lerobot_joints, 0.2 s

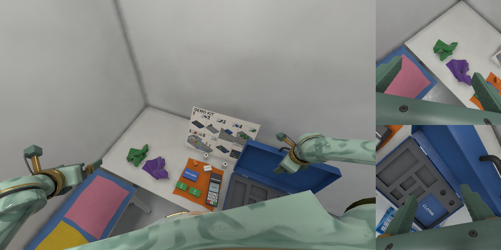R joints 5 85 -53 115 62 -58 32, 256 -457 344, 14 -11 -98, 51 -85 17, 69. L joints -18 41 -5 140 40 -87 60, 353 298 468, 67 0 -74, -1 -100 -1, 110. Torso joints 707. Base. Head -12 52. Camera 85 -15 939, 61 -12 -78, -20 -98 0
{"right_j1.pos": 5.4, "right_j2.pos": 84.9, "right_j3.pos": -52.7, "right_j4.pos": 115.4, "right_j5.pos": 61.9, "right_j6.pos": -57.9, "right_j7.pos": 31.6, "right_grip.pos": 63, "left_j1.pos": -18.1, "left_j2.pos": 41.4, "left_j3.pos": -5.4, "left_j4.pos": 140.0, "left_j5.pos": 40.3, "left_j6.pos": -87.3, "left_j7.pos": 60.2, "left_grip.pos": 100, "t1.pos": 707.4, "forward.pos": 0.0, "left.pos": 0.0, "turn_left.pos": 0.0, "pan.pos": -11.5, "tilt.pos": 51.6}

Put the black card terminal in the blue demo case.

{"right_j1.pos": 6.1, "right_j2.pos": 79.1, "right_j3.pos": -54.8, "right_j4.pos": 113.7, "right_j5.pos": 59.9, "right_j6.pos": -60.2, "right_j7.pos": 41.8, "right_grip.pos": 67, "left_j1.pos": -18.3, "left_j2.pos": 41.4, "left_j3.pos": -5.5, "left_j4.pos": 139.9, "left_j5.pos": 40.1, "left_j6.pos": -86.9, "left_j7.pos": 60.1, "left_grip.pos": 100, "t1.pos": 708.6, "forward.pos": -0.1, "left.pos": 0.0, "turn_left.pos": 0.0, "pan.pos": -11.5, "tilt.pos": 51.6}
